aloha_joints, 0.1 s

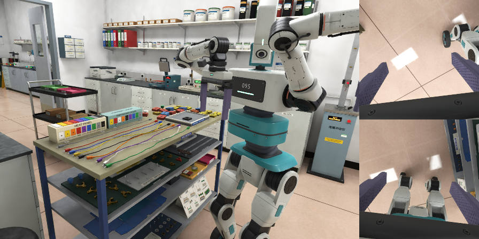R joints 114 5 -84 88 114 -98 87, 369 46 255, 0 0 -100, 0 -100 0, 128. L joints 131 -3 63 109 41 98 59, 137 506 342, 0 0 -100, 0 -100 0, 128. Torso joints 369. Base. Camera 935 716 471, -50 -82 -28, -86 51 4
[2.293, -0.046, 1.094, 1.905, 0.721, 1.704, 1.037, 1.00, 1.989, 0.087, -1.463, 1.543, 1.985, -1.715, 1.511, 1.00, 0.369, 0.000, 0.000, 0.000]

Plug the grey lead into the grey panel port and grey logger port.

[2.289, -0.047, 1.096, 1.903, 0.722, 1.705, 1.041, 1.00, 1.986, 0.086, -1.464, 1.538, 1.985, -1.716, 1.506, 1.00, 0.369, 0.046, 0.000, 0.000]
